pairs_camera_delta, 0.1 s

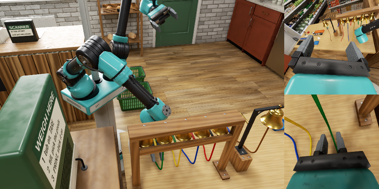R 68 279 860, 14 95 -27, -98 11 -14, 27. L 121 -356 967, 47 67 -57, -81 59 3, 94. Camera 1619, -1 -80 -60

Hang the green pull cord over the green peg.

R: position x=+1 y=+15 z=+1 rotation rx=+0.0 ry=+0.0 rz=+0.0 grip=-3 | L: position x=+0 y=+0 z=+0
